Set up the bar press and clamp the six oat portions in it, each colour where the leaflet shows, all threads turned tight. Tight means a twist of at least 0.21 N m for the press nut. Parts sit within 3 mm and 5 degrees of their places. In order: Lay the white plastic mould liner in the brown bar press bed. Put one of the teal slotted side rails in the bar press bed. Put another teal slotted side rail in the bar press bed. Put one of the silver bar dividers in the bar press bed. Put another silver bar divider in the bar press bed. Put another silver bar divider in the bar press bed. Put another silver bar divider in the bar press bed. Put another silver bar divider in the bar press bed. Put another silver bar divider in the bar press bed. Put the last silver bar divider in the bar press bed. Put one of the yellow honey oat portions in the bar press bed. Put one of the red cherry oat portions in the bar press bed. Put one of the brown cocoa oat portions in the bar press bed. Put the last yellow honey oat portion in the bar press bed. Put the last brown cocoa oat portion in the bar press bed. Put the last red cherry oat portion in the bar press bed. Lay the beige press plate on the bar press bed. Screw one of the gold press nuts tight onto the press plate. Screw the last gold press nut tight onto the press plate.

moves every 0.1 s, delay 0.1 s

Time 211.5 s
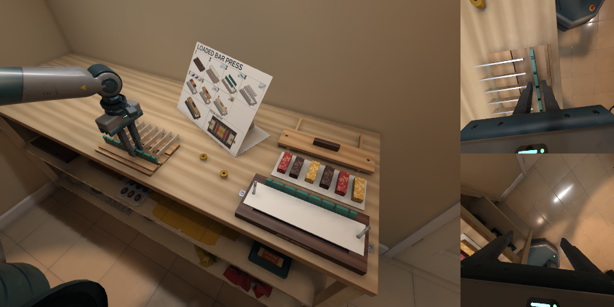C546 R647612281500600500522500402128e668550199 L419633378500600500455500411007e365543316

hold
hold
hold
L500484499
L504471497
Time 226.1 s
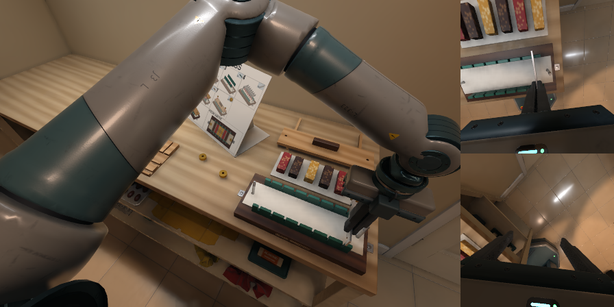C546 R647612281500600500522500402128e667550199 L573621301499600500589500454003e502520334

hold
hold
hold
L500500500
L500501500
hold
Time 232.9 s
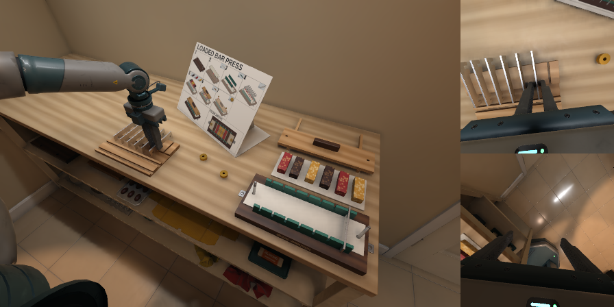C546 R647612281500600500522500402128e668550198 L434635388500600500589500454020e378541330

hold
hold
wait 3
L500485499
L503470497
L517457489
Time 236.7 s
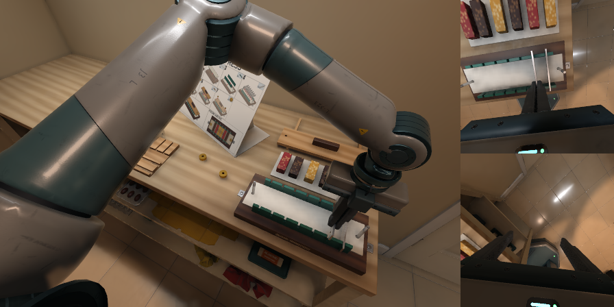C546 R647612281500600500522500402128e667550199 L565621305499600500589501454003e494522339

hold
hold
hold
L499500500
L499501500500500499500
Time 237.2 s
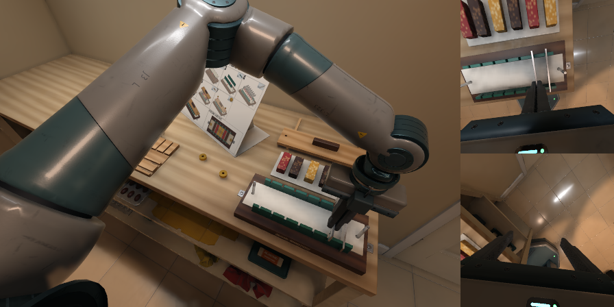C546 R647612281500600500522500402128e667550199 L565622305499600500589501454003e495522339

hold
L499502500
L499503500
L499506500
L499513500
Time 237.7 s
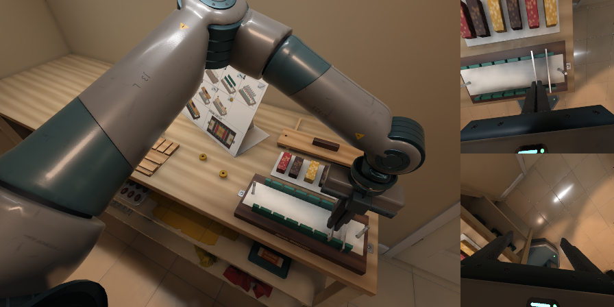C546 R647612281500600500522500402128e667550199 L566624305500600500589500454003e495523339

L498519499
L498519499
L499514499
hold
hold
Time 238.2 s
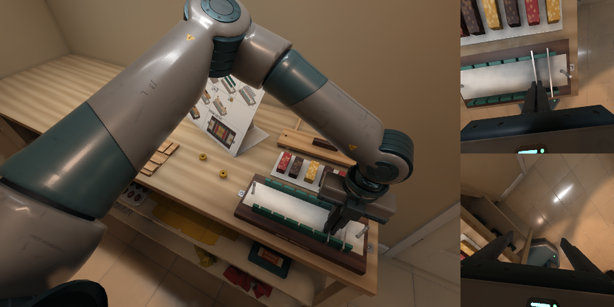C546 R647612281500600500522500402128e667550199 L565630305500600500589500454003e496527339

hold
L499500499500500500517
hold
hold
hold
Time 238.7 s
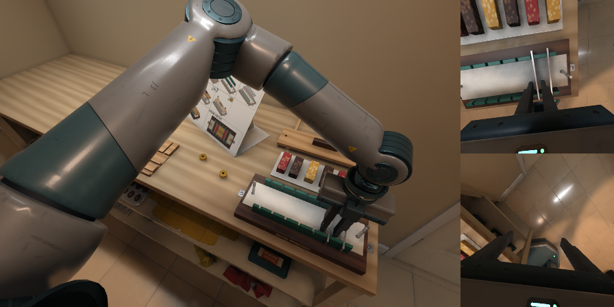C546 R647612281500600500522500402128e667550199 L566630305500600500589500454020e496527339

L498497499
L498484500
L494470502
L480460511
L462458522
L444469533e439477517
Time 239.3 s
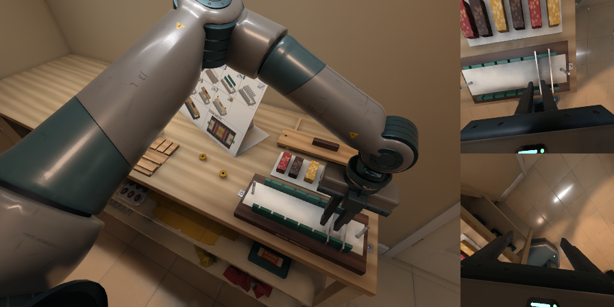C546 R647612281499600500522500402128e667550199 L559618309500600500589500454020e488521341

L433482541
L427492544
L424497545
L424499545
L423500545e417502507
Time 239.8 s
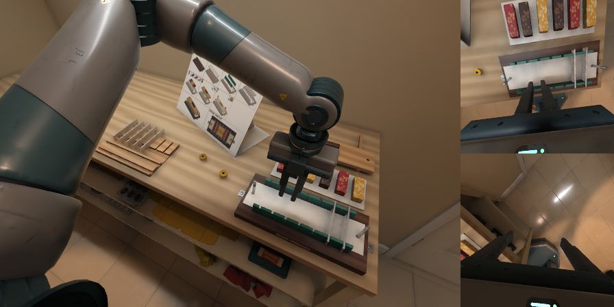C546 R647612281500600500522500402128e667550199 L534615325500600500589499454020e457517348

L423500545
L423499546
L423499545
L423500545
L423500545e423510483
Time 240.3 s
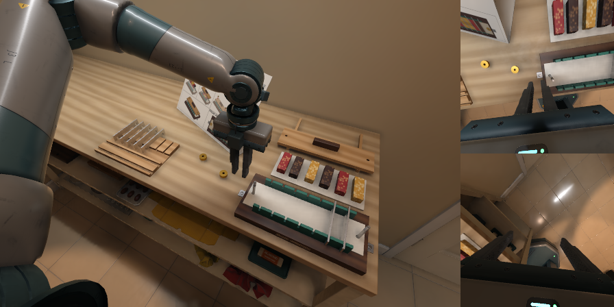C546 R647612281499600500522500402128e667550198 L504615344500600499589499454020e423520347

L423500546e427510479
L423499546e433511477
L423499546e437513475
L423499546e444515475
L423500546e449517475
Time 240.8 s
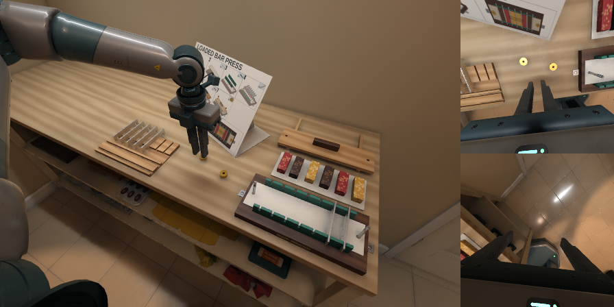C546 R647612281500600500522500402128e668550198 L471615364500600499589499454020e396525338

L423500546e455515475
L423500545e462513477
L424499545
L426500544
L434503539
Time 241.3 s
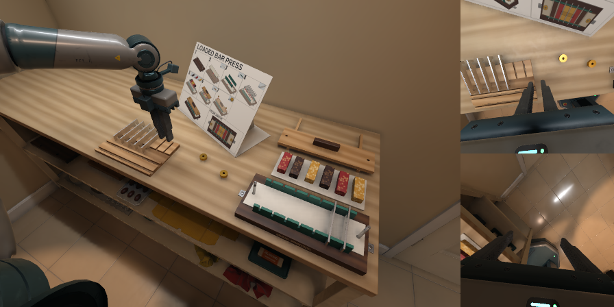C546 R647612281500600500522500402128e668550198 L442615383501600499589499454020e379531329

L443508534
L456519526
L468529519
L480531512e501511503
L489527506
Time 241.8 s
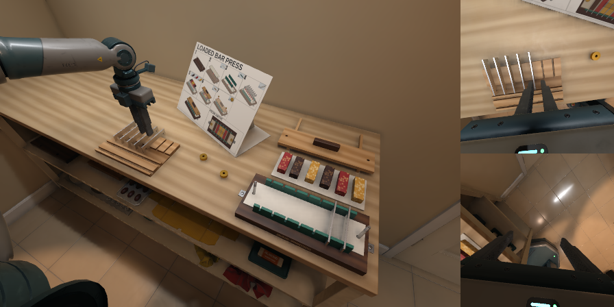C546 R647612281500600500522500402128e668550198 L427623391500600499589499454020e376536327

L495517502
hold
hold
hold
hold
hold
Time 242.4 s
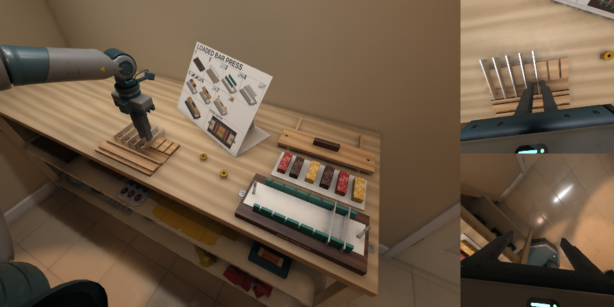C546 R647611281500600500522500402128e668550198 L426628392500600500589500454020e376537327

hold
L501499499
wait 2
L501509499
L501518499500499500500
L500522499
L500520499
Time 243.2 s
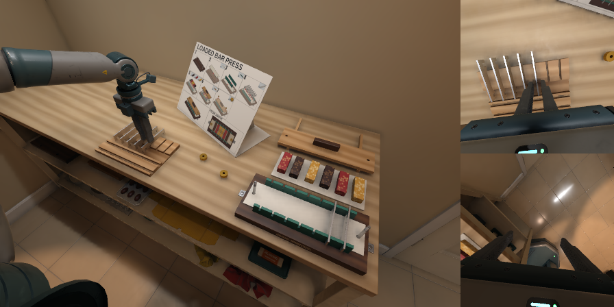C546 R647611281500600500522500402128e668550198 L427633392500600499589500455020e377539328

hold
L499506499
hold
hold
hold
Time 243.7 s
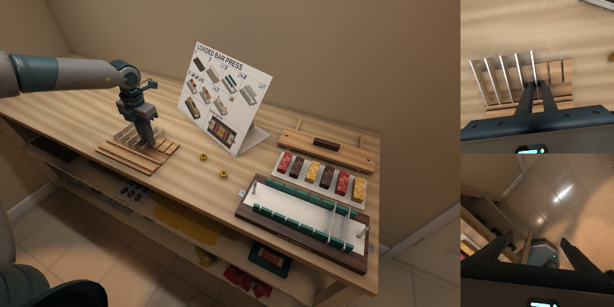C546 R647611281500600500522500402128e668550198 L427635392500600500589500455020e377541328

L500499499501500500480
hold
hold
hold
hold
hold
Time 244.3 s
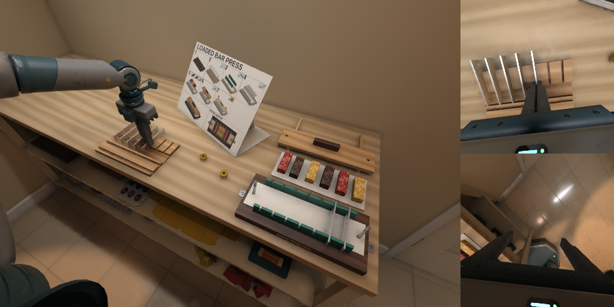C546 R647611281500600500522500402128e668550198 L427635392500600500589501455003e377540328

L500485499
L503470497
L518459488e502483499
L536458476e507479502
L553467465e513480507
L564478458e519482512
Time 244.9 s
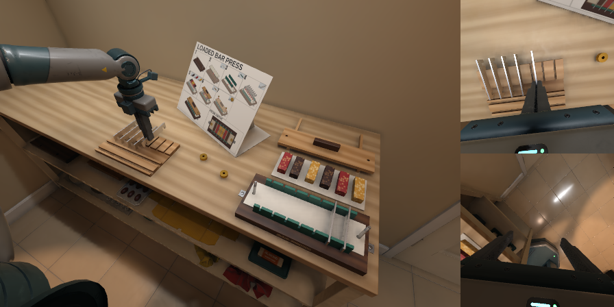C546 R648611281500600500522500402128e668550198 L433624388500600501589501455003e377535328

L570486454e526484517
L572490453e533483521
L573491452
L573491452
L573492451
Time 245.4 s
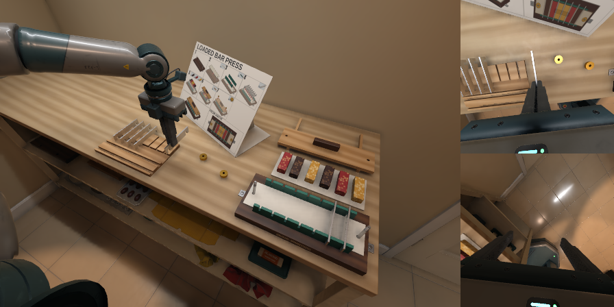C546 R647612281500600500522500402128e668550198 L464618369499600501589501455003e389528335

L573492451e556484526
L573492451e562482525
L573491452e567481523
L573491452e571482520
L573491452
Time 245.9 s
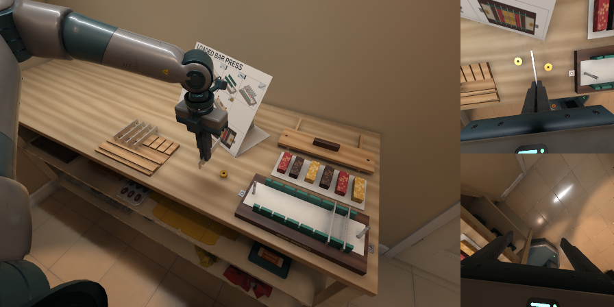C546 R647612281500600500522500402128e667550198 L493615350499600501589501455003e413520345

L573492452
L573492452
L573492451e583488505
L573491452e584488499
L573491452
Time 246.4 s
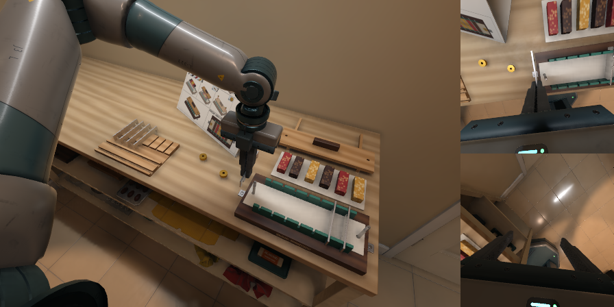C546 R647612281500600500522500402128e667550198 L523612331499600501589501455003e445515348

L571491452
L566492456
L559495460
L550501466
L541509471
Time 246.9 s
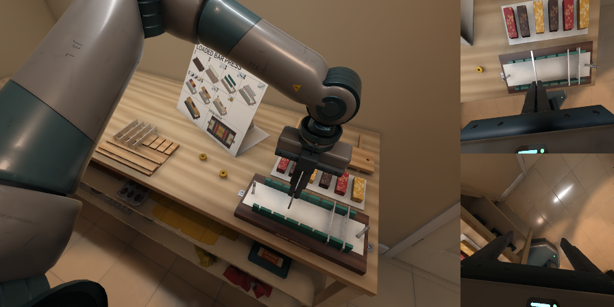C546 R647612281500600500522500402128e667550199 L546609316499600501589501455003e474513343

L531520478
L522529484
L513531490e525518497
L506526495
L502517497
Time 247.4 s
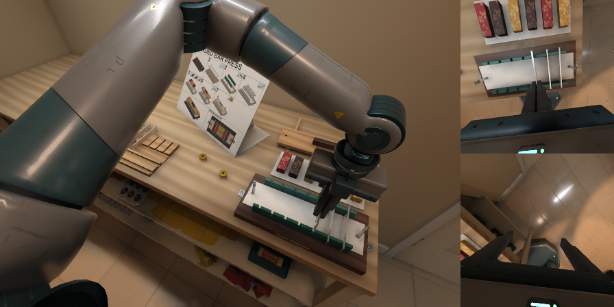C546 R647612281500600500522500402128e667550199 L557618309499600500589501455003e487519341

hold
hold
hold
hold
hold
hold
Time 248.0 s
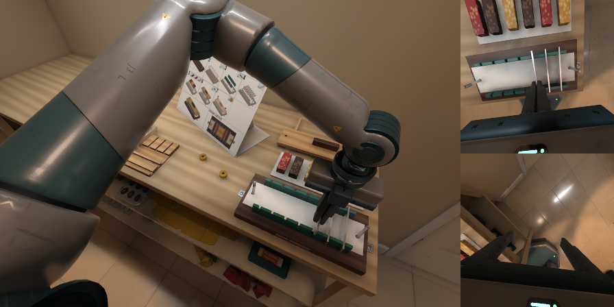C546 R647612281500600500522500402128e667550199 L558622309500600500589501455003e488520341

L498499500
hold
L497499500
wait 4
L499500500
L499501501
L499501501500501499500
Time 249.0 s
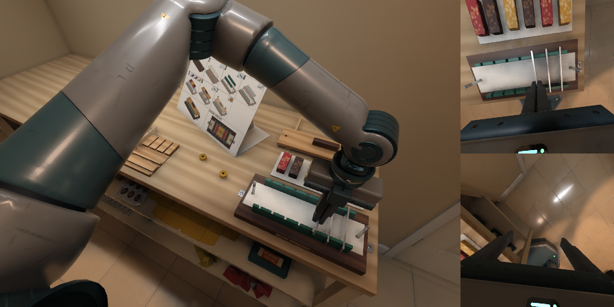C546 R647612281500600500522500402128e667550199 L558622309499600500589501455003e487520342

L499501500
L499503499
L499506499
L499514499
L499519500
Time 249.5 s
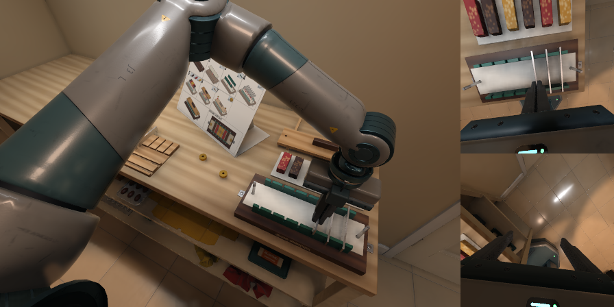C546 R647612281500600500522500402128e667550199 L558624309500600500589500454003e487522342

L498519499
L498513500
L499507499
L499503499
hold
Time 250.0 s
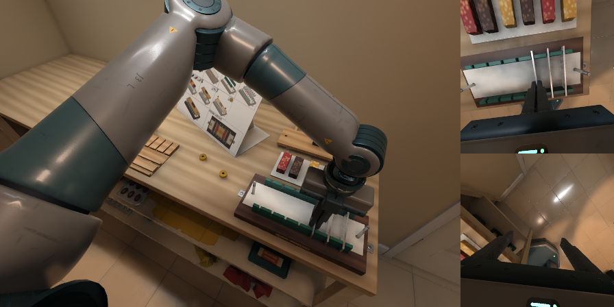C546 R647612281500600500522500402128e667550199 L558630309500600500589500454003e489525343

hold
L499501499500500500517
hold
hold
hold
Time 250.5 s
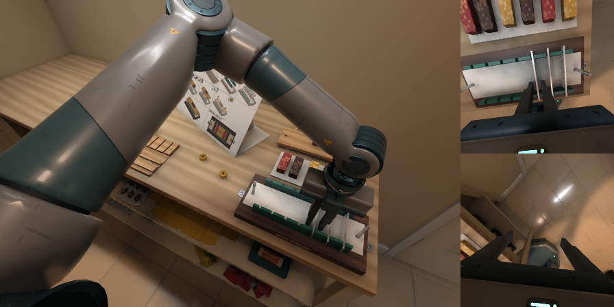C546 R647612281500600500522500402128e667550199 L558630309500600500589500454020e489526343

L498490499
L498476500
L489463506
L473456516
L454460527
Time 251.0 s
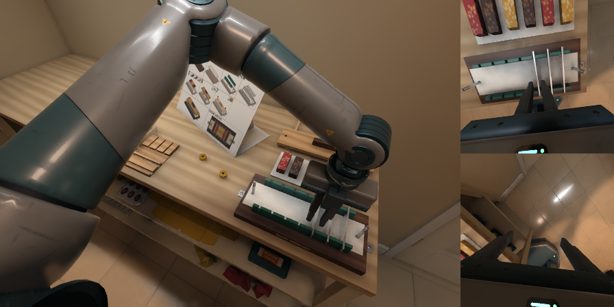C546 R647612281499600500522500402128e667550199 L555621311500600500589500454020e483520343

L438474537
L429487542e422492515
L425495545e418497512
L424498545
L424499545
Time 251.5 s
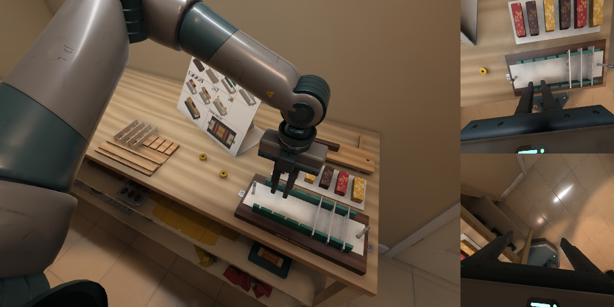C546 R647612281500600500522500402128e667550198 L529615327501600500589499454020e452515348

L423500545
L423500546e418507493
L422500546
L423500545
L423500545
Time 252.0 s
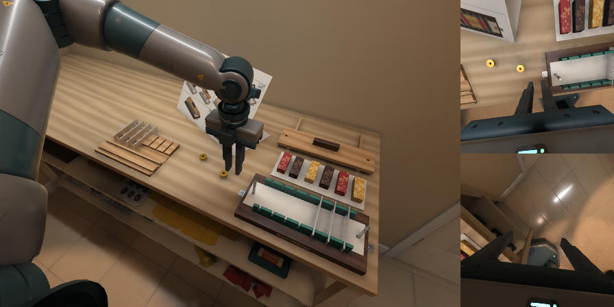C546 R647612281500600500522500402128e667550198 L499614346501600500589499454020e418519346

L423500545
L423500546e437514476
L423500546e442513474
L423500546e449513474
L423499546e454515475
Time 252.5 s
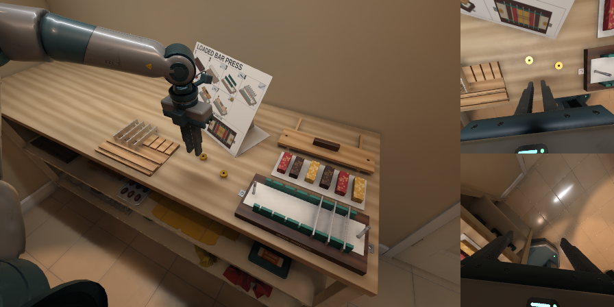C546 R647612281500600500522500402128e668550198 L470615365501600500589499454020e392525336

L423499546e461515477
L423500546e466515479
L423500545e473513482
L424500545
L429501542
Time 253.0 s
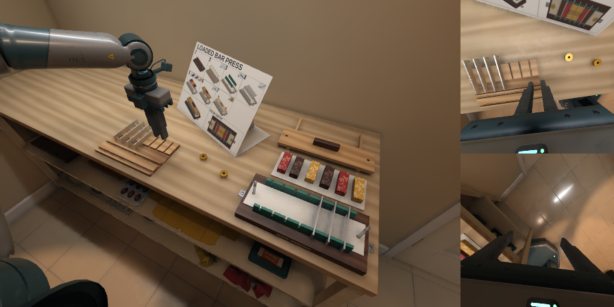C546 R647611281500600500522500402128e668550198 L437615385501600500589499454020e377530327

L438504537
L450513530
L462524523
L474531516
L485530509
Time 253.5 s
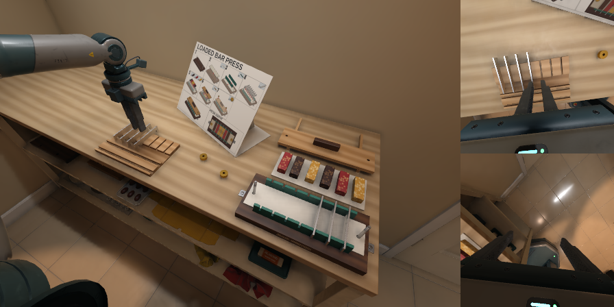C546 R647611281500600500522500402128e668550198 L419623396501600499589499454020e374536325

L492523504
L497512501501500501500
hold
L500501499
hold
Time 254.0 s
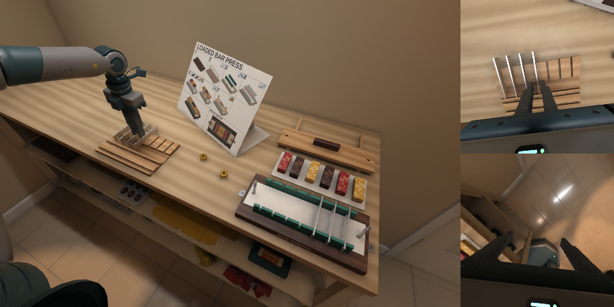C546 R647611281500600500522500402128e668550198 L418627396500600500589500454020e375538326

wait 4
L501499499
hold
hold
L500509499500499500500e504501504
L500518498e504503504
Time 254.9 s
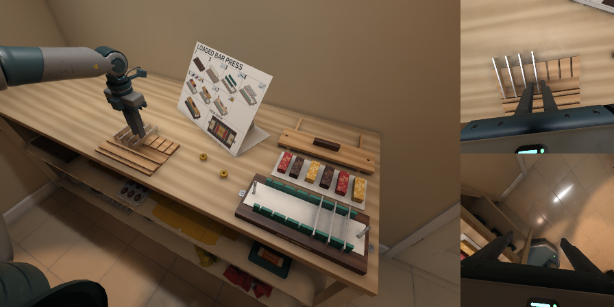C546 R647611281500600500522500402128e668550198 L419627396500600500589500454020e375538326

L500522498
L500520499
L499513499
hold
hold
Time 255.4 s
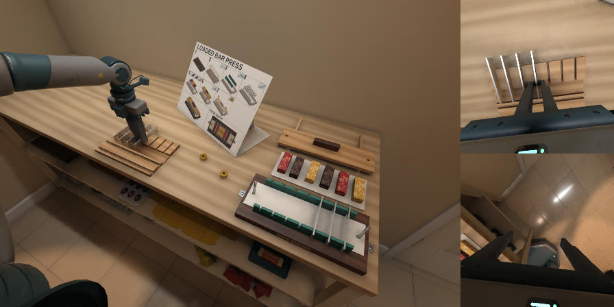C546 R647612281500600500522500402128e668550198 L419635396499600500589500455020e376540327

hold
L500499499500500500480
hold
hold
hold
hold
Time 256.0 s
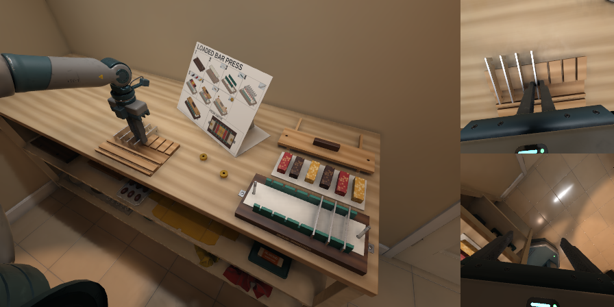C546 R647612281500600500522500402128e668550198 L418635396499600500589501455003e376541327

hold
hold
hold
L500485499
L504471497
L519461488
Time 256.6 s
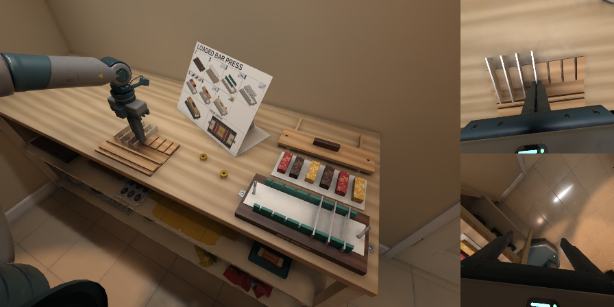C546 R647612281500600500522500402128e668550198 L419632396500600500589501455003e375539327

L536460476
L553469465e508481503
L565478458e514481508
L570486454e520483513
L573489452e525484517
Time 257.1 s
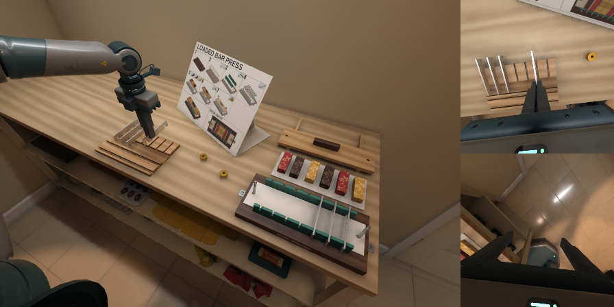C546 R647611281500600500522500402128e668550199 L439620384499600501589501455003e378532328

L573491452e530485520
L573491452e537484523
L573491452e542483524
L574491452e547482525
L574491451e554482526
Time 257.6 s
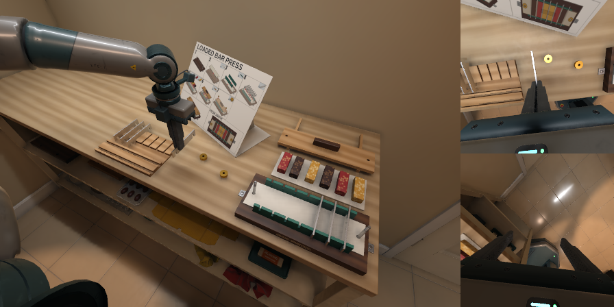C546 R647611281500600500522500402128e668550198 L471617364499600501589501455003e392525336

L574491451e558482525
L573491451e565484524
L572491452e569484521
L573491452e573484518
L573491452e577485515
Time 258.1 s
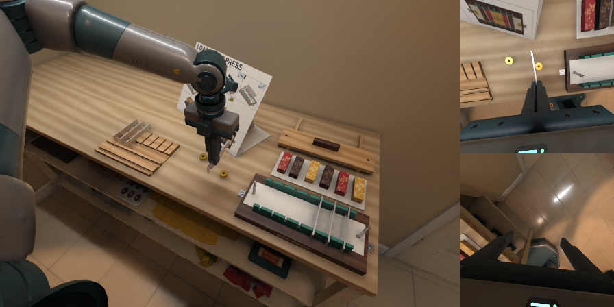C546 R647612281500600500522500402128e667550198 L500613345499600500589501455003e417518345

L573491452e579487511
L572491452e582488506
L572491452e582490501
L571491452e582491496
L566492456e577493492
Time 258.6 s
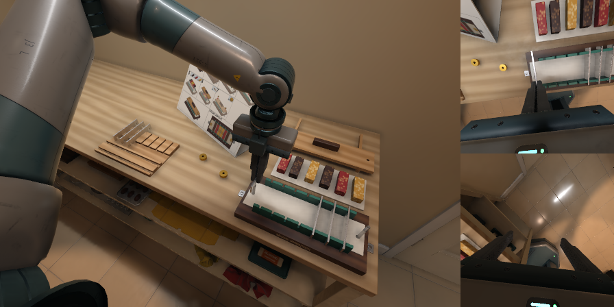C546 R647612281500600500522500402128e667550198 L529610326499600500589501455003e450512347

L559494460
L550500466
L541509471
L531520478
L522529484
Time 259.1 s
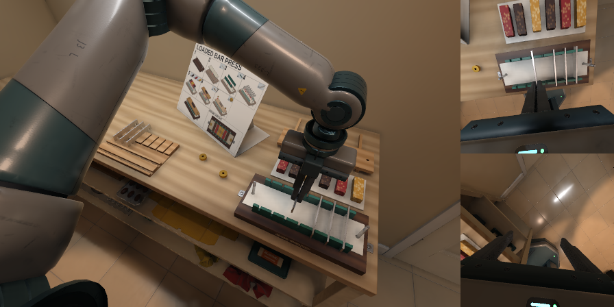C546 R647612281500600500522500402128e667550199 L546612315499600500589501455003e473513344

L513530490
L506526495
L502517497
hold
L499503499
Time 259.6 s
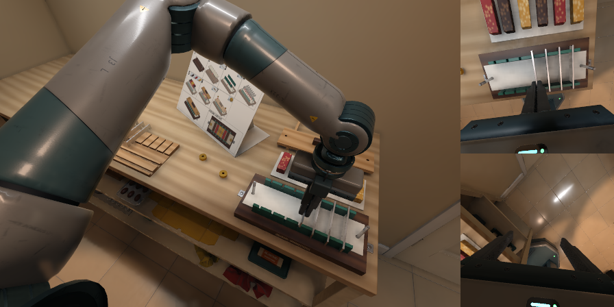C546 R647612281500600500522500402128e667550199 L550621313499600500589501455003e479519344

hold
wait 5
L498499500
hold
hold
L498500500
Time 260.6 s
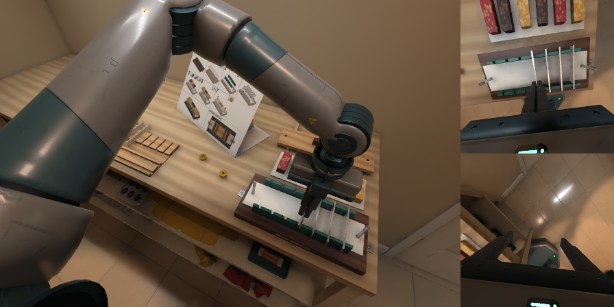C546 R647612281500600500522500402128e667550199 L550622313499600500589501455003e479519344

hold
L498501500
L498502500
L498504500
L499506500
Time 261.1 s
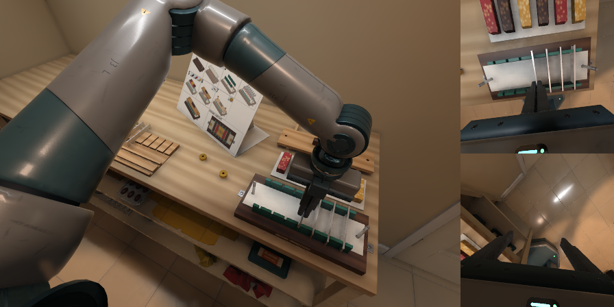C546 R647612281500600500522500402128e667550199 L549623313499600500589501455003e479520345

L499513499
L499519499
L499519499
L499514499
L499507499500500499500
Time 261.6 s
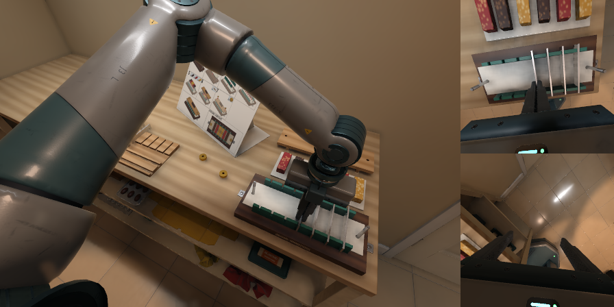C546 R647612281500600500522500402128e667550199 L549629313499600500589501455003e481524345

hold
hold
hold
L498500500500500500517
hold
